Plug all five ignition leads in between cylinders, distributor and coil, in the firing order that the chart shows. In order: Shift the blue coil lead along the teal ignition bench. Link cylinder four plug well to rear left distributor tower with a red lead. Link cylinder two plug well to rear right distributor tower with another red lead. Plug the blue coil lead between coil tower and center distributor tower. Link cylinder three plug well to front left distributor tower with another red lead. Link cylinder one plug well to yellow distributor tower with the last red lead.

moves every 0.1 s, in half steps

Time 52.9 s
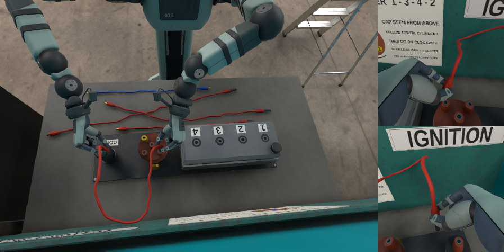C568 R446654292570564468459500409002t512529604i513548606m506538552r491536546e389596386 L486657296434564461449500586003t514472605i513450606m506462552r492464547e559598369

hold
hold
hold
hold
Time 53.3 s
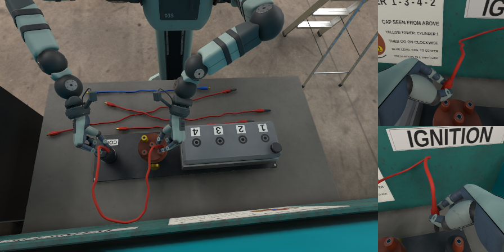C568 R446654292570564468459500409002t513529604i513548606m506538552r491536546e389596386 L486657296434564461449500586003t512472604i513449606m506462552r492464547e559598369

hold
Lt501483494
hold
hold
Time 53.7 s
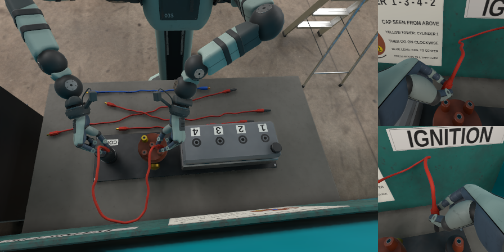C568 R446654292570564468459500409002t513529604i513548606m506538552r491536546e389596386 L486657296434564461449500586003t512472604i513449606m506462552r492464547e559598369

hold
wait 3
L500502502498500502500
L498508500497500507500
L496516499494500511500t502481492i504519492
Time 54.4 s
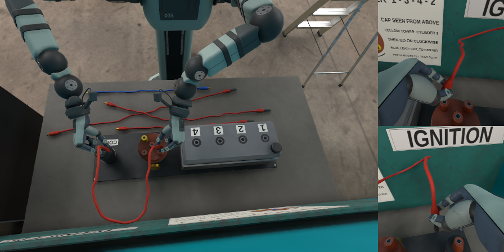C568 R446654292570564468459500409002t513529604i513548606m506538552r491536546e389596386 L486659296432562460449499586003t512472604i514449606m506462552r492464547e559599368

L493518497493500514500t502482493i503518493
L496516499494500511500t502481493i500519492
L498510500495500507500t505484494
L500504502497500505500i500518493
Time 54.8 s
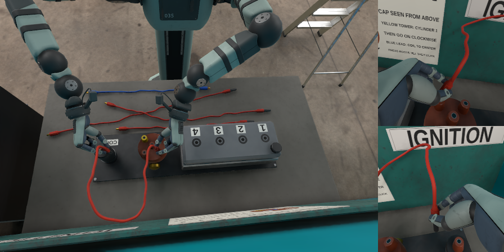C568 R446654292570564468459500409002t513529604i513548606m506538552r491536546e389596386 L484662295428555458449499586003t512471604i516450606m506462552r492464547e560603367

hold
hold
hold
hold
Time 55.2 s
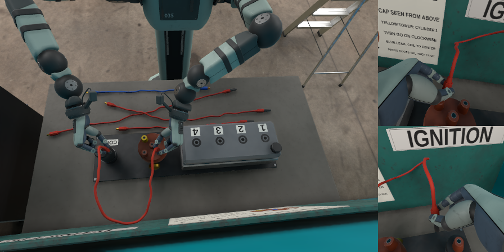C568 R446654292570564468459500409002t513529604i513548606m506538552r491536546e389596386 L484662295428555458449499586003t516472604i513449606m506462552r492464547e560603367

hold
hold
hold
hold
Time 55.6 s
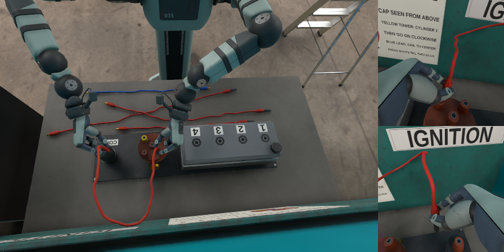C568 R446654292570564468459500409002t513529604i513548606m506538552r491536546e389596386 L484662295428555458449499586003t516472604i513449606m506462552r492464547e560603367

hold
Lt499483494
hold
hold
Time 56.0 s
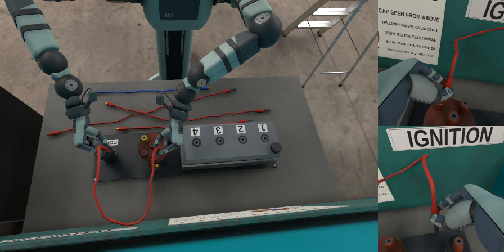C568 R446654292570564468459500409002t513529604i513548606m506538552r491536546e389596386 L484662295428555458449499586003t516472604i513449606m506462552r492464547e560603367

hold
hold
hold
hold
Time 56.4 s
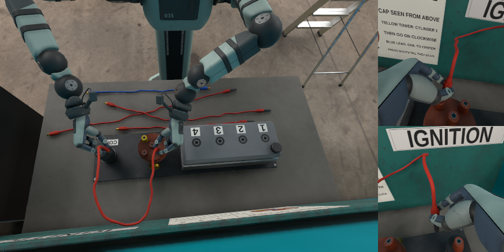C568 R446654292570564468459500409002t513529604i513548606m506538552r491536546e389596386 L484662295428555458449499586003t516472604i513449606m506462552r492464547e560603367

Lt498483494
hold
hold
hold
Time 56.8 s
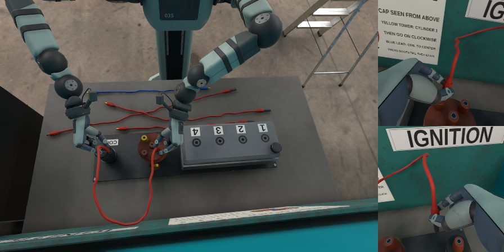C568 R446654292570564468459500409002t513529604i513548606m506538552r491536546e389596386 L484662295428555458449499586003t515472604i513449606m506462552r492464547e560603367

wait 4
L504498501
L506498501
L508498498
L508498500
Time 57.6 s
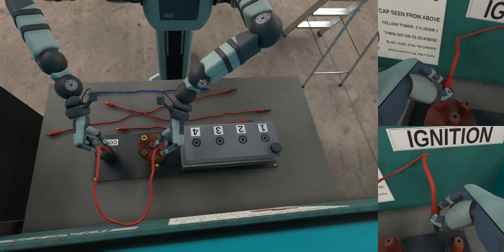C568 R446654292570564468459500409002t513529604i513548606m506538552r491536546e389596386 L485662294428555458449499586003t515472604i513449606m506462552r492464547e560603367

L506498501t498483494
hold
hold
hold
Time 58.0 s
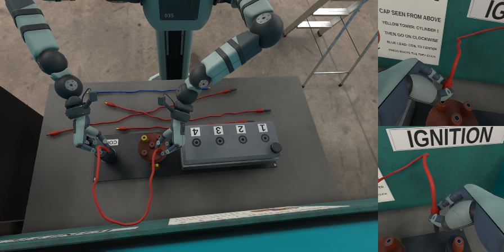C568 R446654292570564468459500409002t513529604i513548606m506538552r491536546e389596386 L486662294428555458449499586003t514472604i513449606m506462552r492464547e561603367

hold
hold
hold
hold
hold
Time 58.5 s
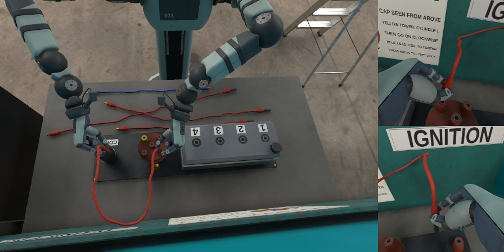C568 R446654292570564468459500409002t513529604i513548606m506538552r491536546e389596386 L486662294428555458449499586003t513472604i513449606m506462552r492464547e561603367

hold
hold
hold
hold
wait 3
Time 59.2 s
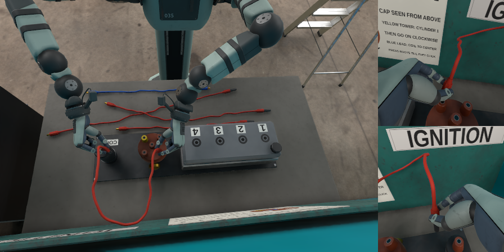C568 R446654292570564468459500409002t513529604i513548606m506538552r491536546e389596386 L486662294428555458449499586003t513472604i513449606m506462552r492464547e561603367

hold
hold
hold
hold
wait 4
